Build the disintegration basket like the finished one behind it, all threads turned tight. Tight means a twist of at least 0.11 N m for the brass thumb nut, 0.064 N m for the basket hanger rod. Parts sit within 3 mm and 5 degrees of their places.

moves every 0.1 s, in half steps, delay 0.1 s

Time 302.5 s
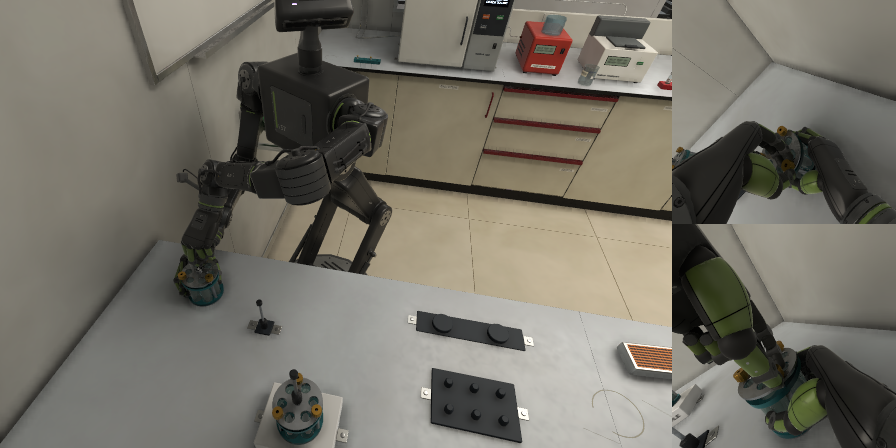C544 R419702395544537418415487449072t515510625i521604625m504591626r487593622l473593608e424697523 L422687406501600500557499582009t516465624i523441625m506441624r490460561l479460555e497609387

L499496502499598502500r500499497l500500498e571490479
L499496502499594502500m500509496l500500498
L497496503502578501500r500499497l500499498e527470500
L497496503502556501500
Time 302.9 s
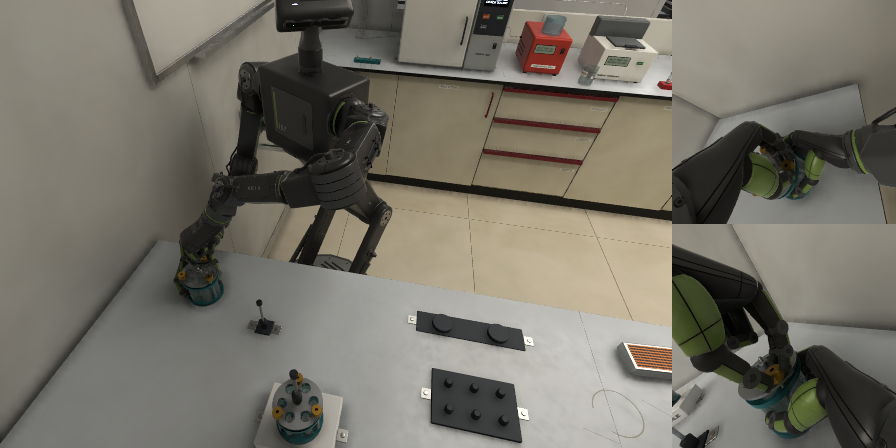C544 R419702395544537418415487449072t515510625i521603625m504591626r487593622l473593608e424697523 L422687406501600500597499524009t515465624i524441625m506441625r490459558l478459552e509605384

L498496506502546501500e495470509
L498496506500544500500r500499499
L496496505499546502500e504514495
L496496505500548500500e519560482
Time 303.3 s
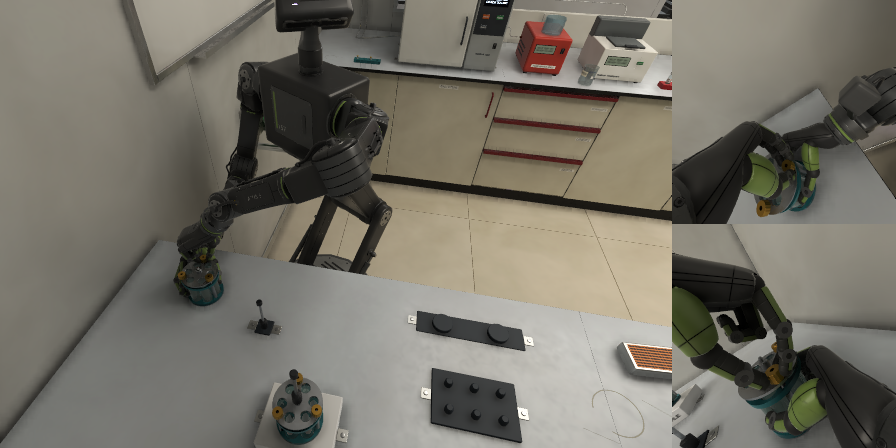C544 R419702395544537418415487449072t515510625i521604625m504591626r487593622l473593608e424697523 L421687406501600500599499487009t515465624i524441625m507441624r490458556l478459551e509602385

L499496504500550500500
L500496503502550501500
L499496504503554500500
L498496506501566498500
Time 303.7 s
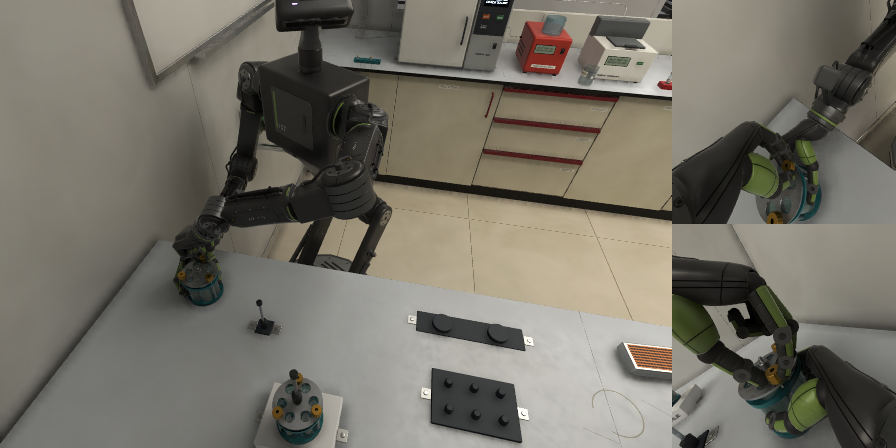C544 R419702395544537418415487449072t515510625i521604625m504591626r487593622l473593608e424697523 L421687405500600500588500452009t516465624i524441625m507441625r490458556l478459551e511616382

L499496507500580500500
L499496507501590498500
L499496507501600498500e418530527
L501496508501604498500
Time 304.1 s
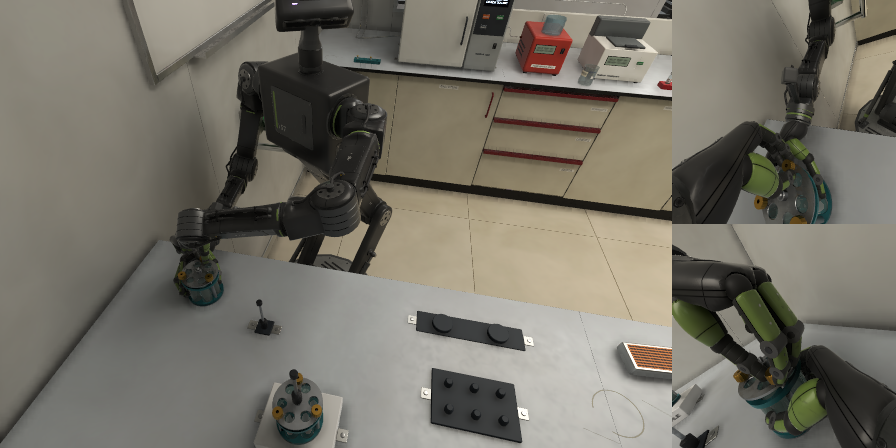C544 R419702395544537418415487449072t515510625i521603625m504591626r487593622l473593608e424697523 L421687405500600499544499410009t516465624i524441625m507441625r490458556l478459551e499625385

L501496508501604498500e398512547
L501496508501598498500
L503496508501586498500
Rt500525497 L503496508500570497500e438494544
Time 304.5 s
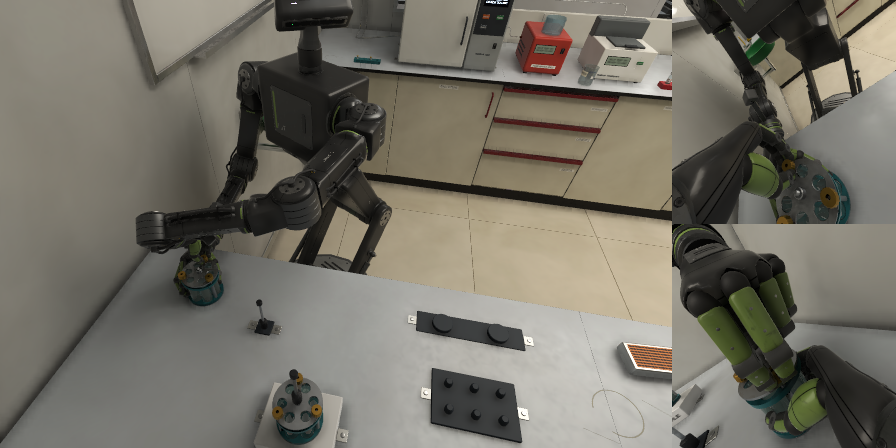C544 R419702395544537418415487449072t515510625i521603625m504591626r487593622l473593608e424697523 L421687405499600500472500404009t516465624i524441625m507441624r490458556l478459551e481627394

L503496508500556497500
L503496505500548497500
L503496505500548497500
L503496505498548499500
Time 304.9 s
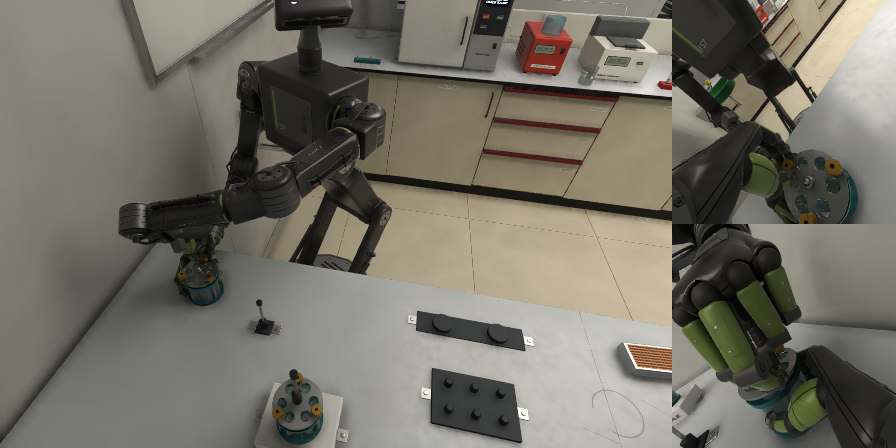C544 R419702395543537418415487449072t515510625i521603625m504591626r487593622l473593608e425697523 L421687405500600500435500424009t516465624i524441625m507441624r490458556l478459551e472626401

L503496505498546499500
L505496504500548497500
L505496504501546498500e481492518
L503498503500546500500
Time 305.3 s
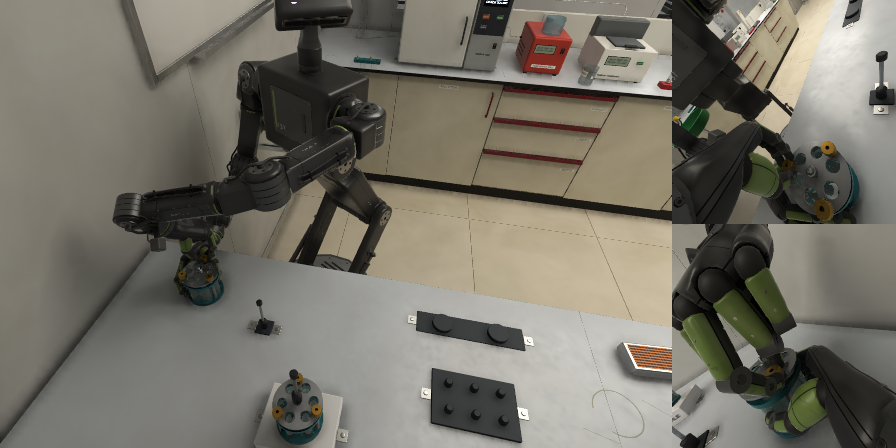C544 R419702395543537418415487449072t515510625i521603625m504591626r487593622l473593608e425697523 L421687406500600501413500451009t517465624i524441625m507442624r490458556l478459551e468625405

L503496503498546499500t497481492r500499499
L503496503498546499500
L504498501500546500500
L504496501500534500500
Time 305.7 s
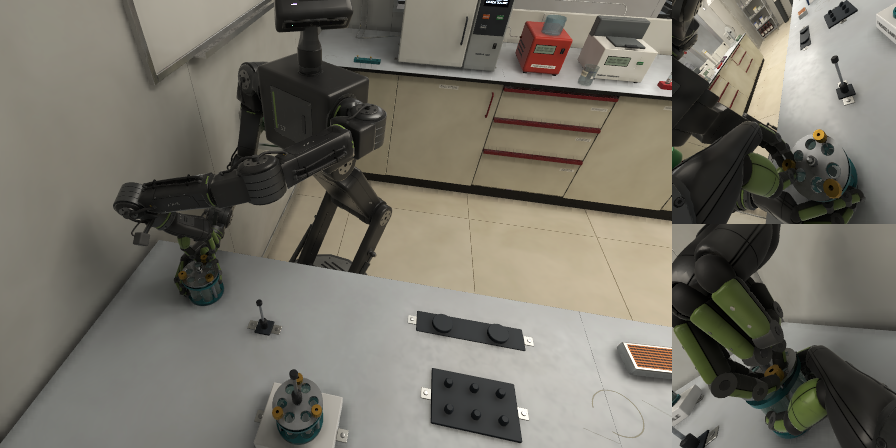C544 R419702395543537418415487449072t515510625i521603625m504591626r487593622l473593608e425698523 L421687406500600500401500484009t518465624i524440625m507442624r490457556l478458551e467623406

hold
L502498501
Lt495482493
hold
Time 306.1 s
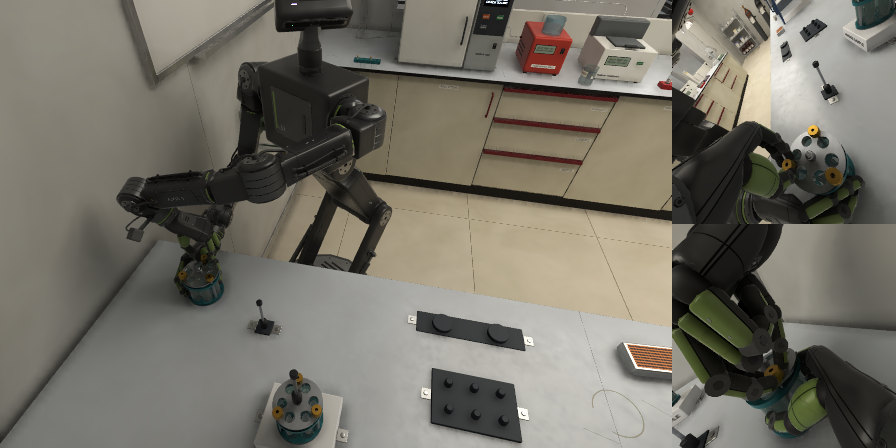C544 R419702395543537417415487450072t515510625i521603625m504591626r487593622l473593608e425698523 L421687406501600501400501494009t518465624i524440625m506442624r490457556l478459551e467623406

Lt495484494i498508497m499506497
Lt498493498i499503499m500503499
Lt500501500i500499500m500499500
Lt500503500i500497500m501497500
Lt500504500i500495500m500495500
Lt500503500m500495500
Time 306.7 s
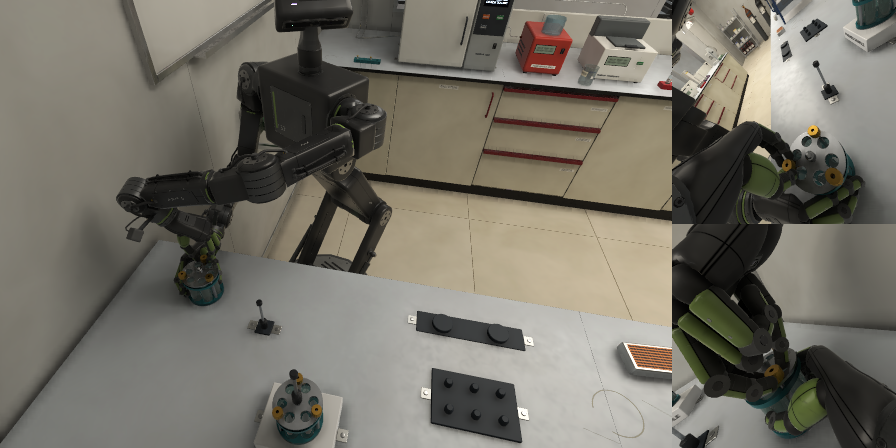C544 R419702395543537418415487449072t515510625i521603625m504591626r487593622l473593608e425698523 L421687406501600501400501494014t518468624i524438625m506440624r490457556l478459551e467623406

Lt500502500m500497500
Lt499502500m500498500r500502504l500501501
Lt498502500m500498500l501502505
Lm500498501r500502507l500501504
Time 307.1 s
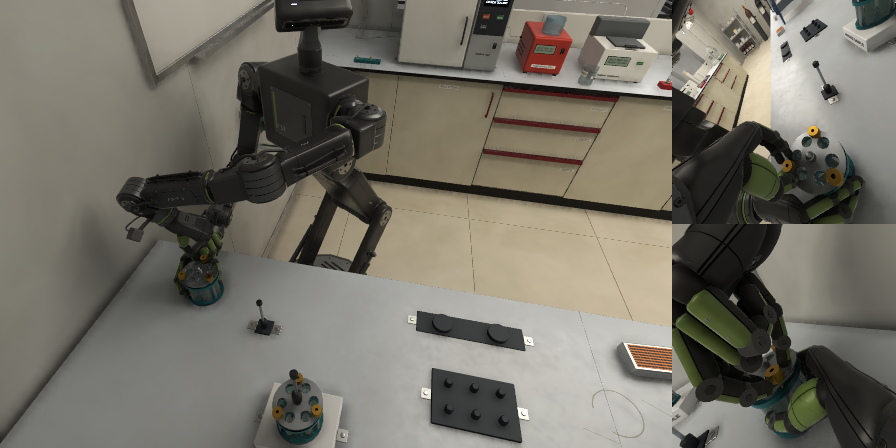C544 R419702395543537418415487449072t515510625i521603625m504591626r487593622l473593608e425698523 L421687406501600500400501494020t518470624i524434625m506436624r490458557l478459552e467623406

Lt498502500l500501503
Lr500501504l500500502
Lr500500502
Lr500500502l501500502
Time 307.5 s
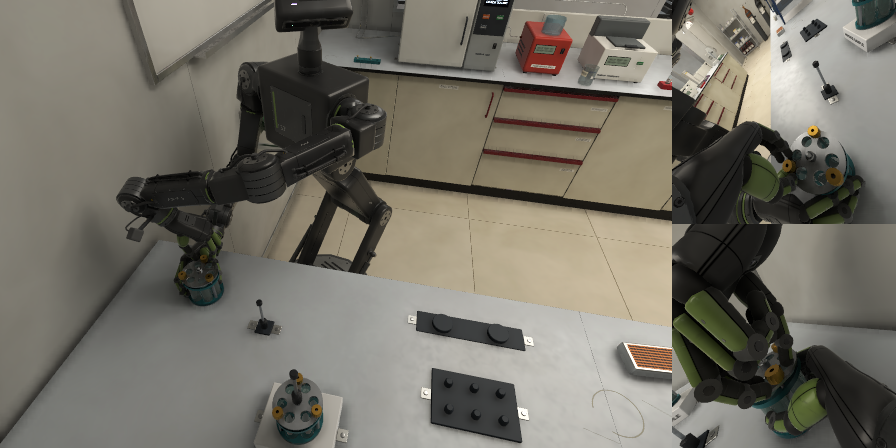C544 R419702395543537418415487449072t515510625i521603625m504591626r487593622l473593608e425698523 L421687406501600500400501494023t516473624i524434625m506434625r490460564l478460557e467623406

Lr500500502
Ll500500502
Li499499500m500499500e497494503
L502494501500494500500
L500492503500486500500i500499500
L502494501500468500500l501501501
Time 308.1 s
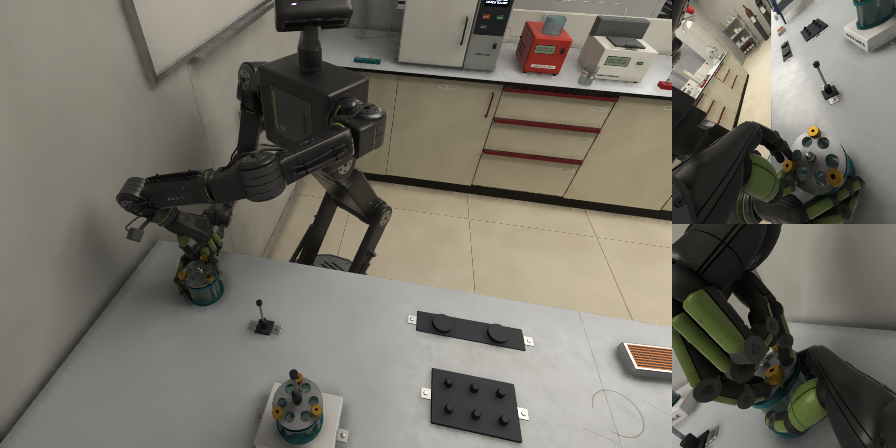C544 R419702395543537418415487449072t515510625i521603625m504591626r487593622l473593608e425698523 L421686406501600500400501490024t516473624i523434625m506433625r490460566l478460559e467622406

L503494503500448500500
L504494501500422500500
L503494500500398500500e531510471
L503494500500388500500
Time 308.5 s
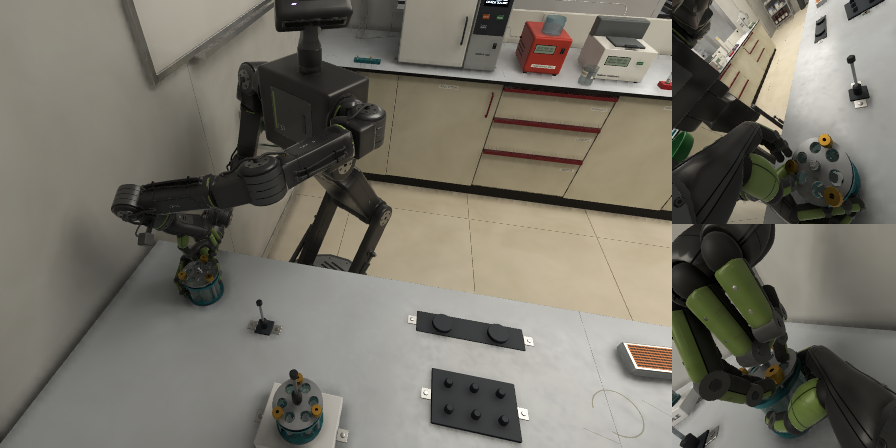C544 R419702395543536418415487449072t515510625i521603625m504591626r487593622l473593608e425697523 L421685406501600500416501445024t516473624i524433625m506433625r490460566l479461560e470625403

L503494500499386502500
L503496500499384502500e593502435
L502496501502384501500
L502496501502386501500e607492447
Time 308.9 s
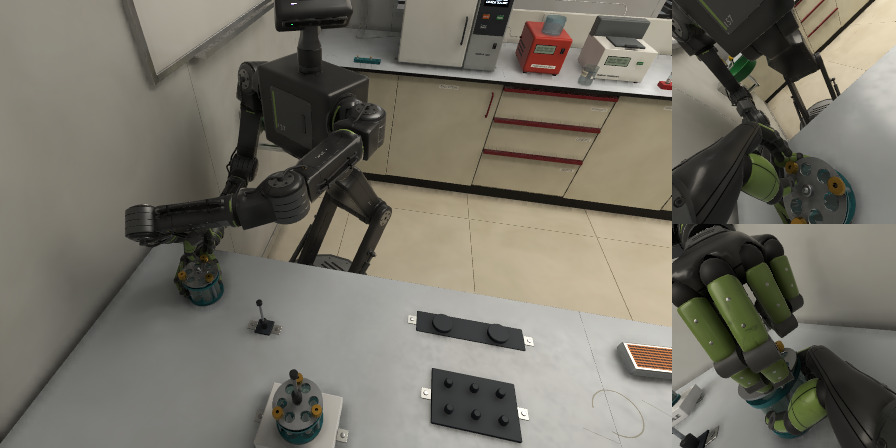C544 R419702395543537418415487449072t515510625i521603625m504591626r487593622l473593608e425697523 L421685406501600499488499401025t516473624i524433625m506433625r490460566l479461560e489625389

L502498501502386501500
L503496503500392503500e593474467
L502496501499404502500
L500496503499416502500
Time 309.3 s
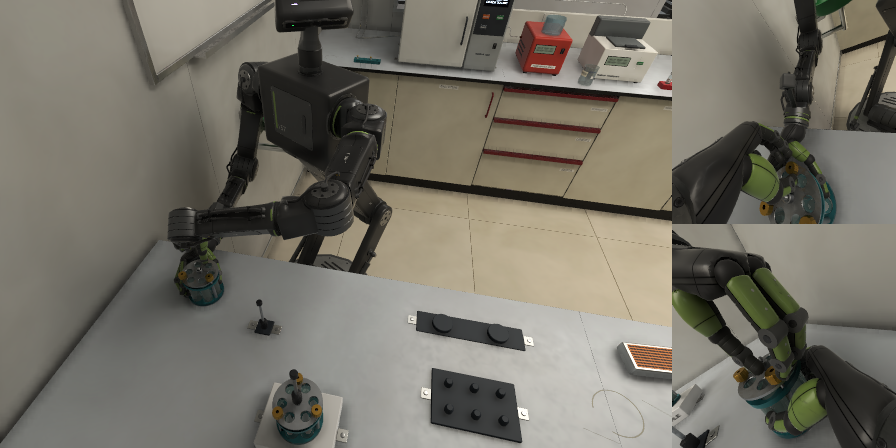C544 R419702395543537418415487449072t515510625i521603625m504591626r487593622l473593608e425697523 L421685406501600500565499424025t516473624i524433625m506433625r490460566l479461560e508620382

L500496506500432503500e525448498
L500496506502446501500e506438505
L500498503500450500500
L500498503500450500500
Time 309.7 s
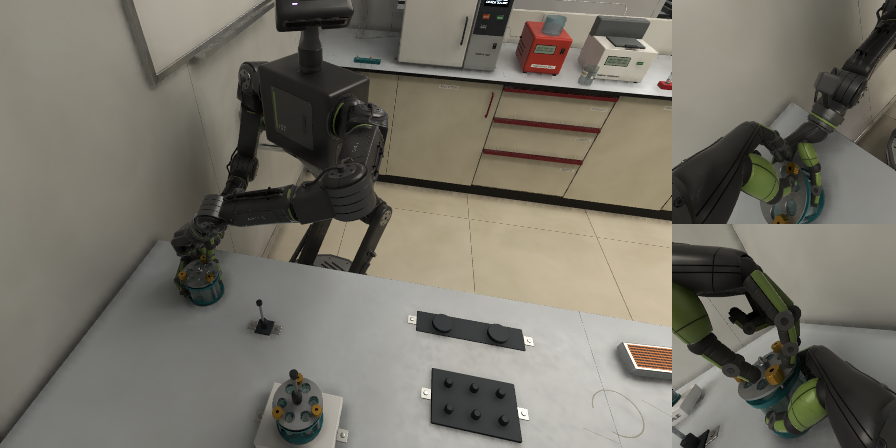C544 R419702395543537418415487449072t515510625i521603625m504591626r487593622l473593608e425698523 L421685406501600500593500464025t516473624i524433625m506433625r490460566l479461560e511607383

L502498504500450500500e491458511
L502498504501452498500e500498500
L502498501500452500500e507528492
L502498501500452500500e506544490
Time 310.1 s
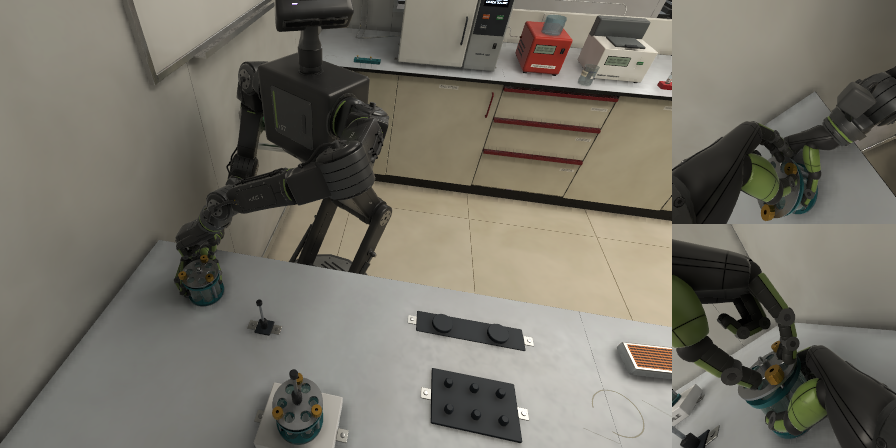C544 R419702395543537418415487449072t515510625i521603625m504591626r487593622l473593608e425698523 L421685406501600501600499500025t516473624i524433625m506433625r490460566l479461560e511605384

L502498501500446500500
L500498500500430500500
L497498503500414500500
L499498504500400500500
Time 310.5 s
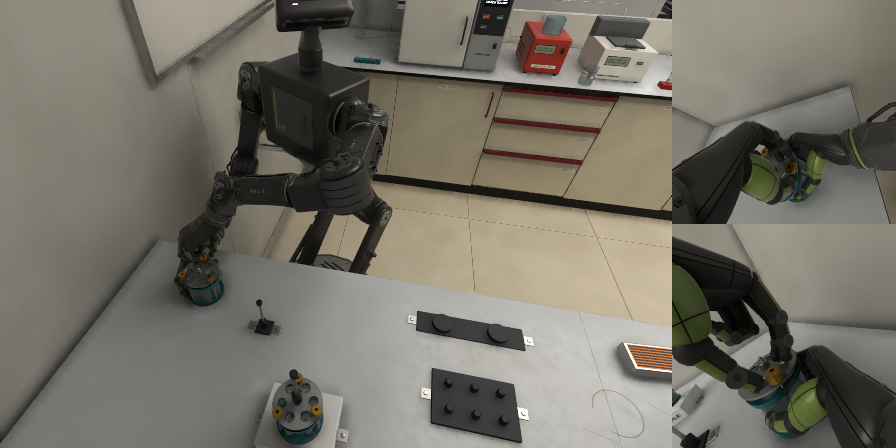C544 R420702395543537418415487449072t515510625i521603625m504591626r487593622l473593608e425698523 L422685405501600501589499546025t516473624i524433625m506433625r490460566l479461560e506611383

L500498503500390500500e413508527
L500498503498384499500
L500500506498384499500e404516544
L502502504500384497500
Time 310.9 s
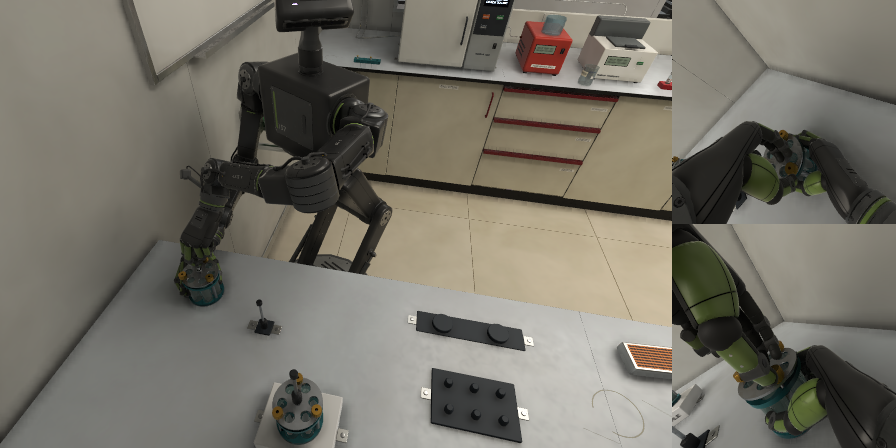C544 R419702395543537418415487449072t515510625i521603625m504591626r487593622l473593608e425698523 L421684405499600501527500596025t516473624i524433625m506433625r490460566l479461560e487614391

L502502504500384497500e427528545
L503504505501396498500e434512546
L502502504501416498500e454490537
L500502503500440500500e468494528
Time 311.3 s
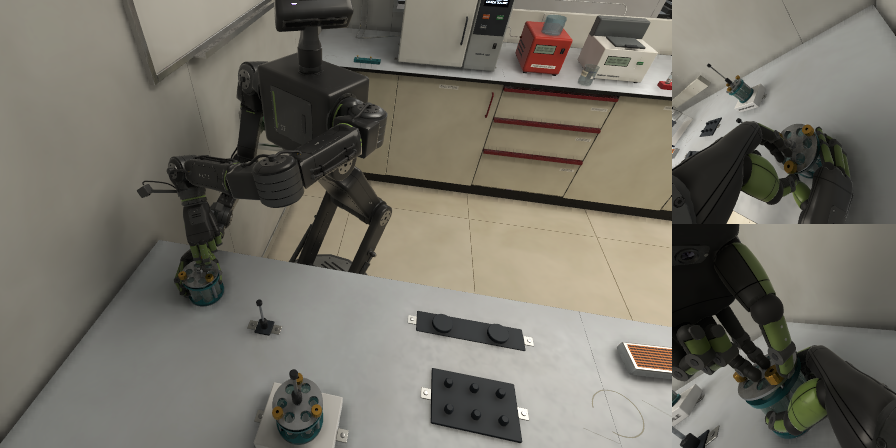C544 R419702395543537418415487449072t515510625i521603625m504591626r487593622l473593608e425697523 L422685406500600500449500586025t516473624i524433625m506433625r490460566l479461560e474616400

L503504503500460500500e479498519
L503504503500478500500
hold
hold
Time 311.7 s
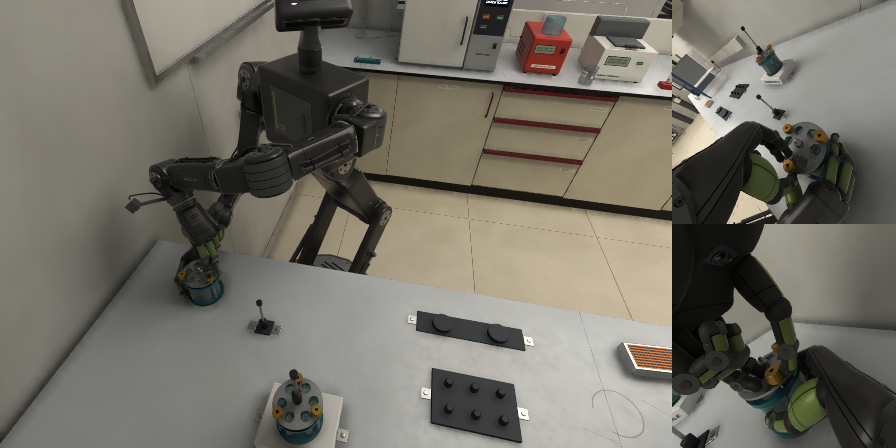C544 R419702395543537418415487449072t515510625i521603625m504591626r487593622l473593608e425697523 L422686406500600500428500569025t516473624i524433625m506433625r490460566l479461560e471616402

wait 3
L501498498t499497501i500504500m500505500
L500500497t499491501i500510500
Li500505500m500505500
L502498501t500494500i500505500m500505500
